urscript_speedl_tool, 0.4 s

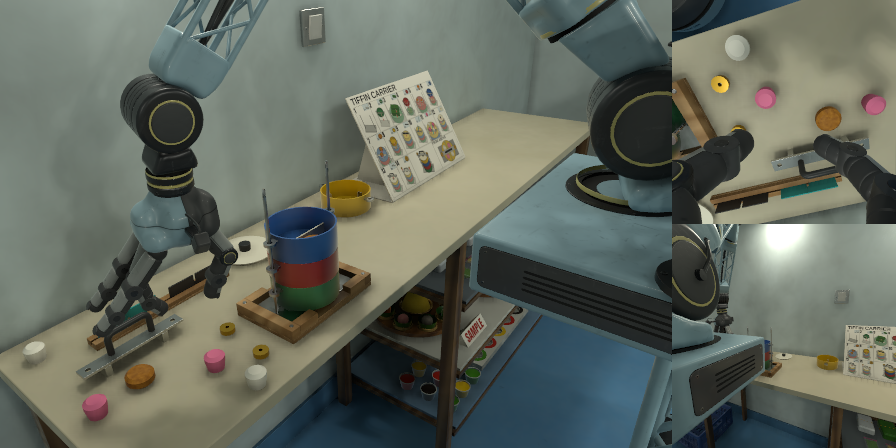R -242 435 657, -8 100 6, -84 -3 -53, 55, tips 0 -40 176, 30 121 160, 0 38 178, -30 119 162. Base. Camera 592, -2 45 89, 100 4 0

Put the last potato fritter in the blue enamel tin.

speedl(in_tool([-0.037, 0.141, 0.112, 0.02, -0.19, 0.13]), a=5)
rq_move(162)
set_thumb([0.000, 0.000, 0.000])
set_index([0.000, 0.000, 0.000])
set_middle([0.000, 0.000, 0.000])
set_ring([0.000, 0.000, 0.000])
set_base([0.000, 0.000, 0.000])
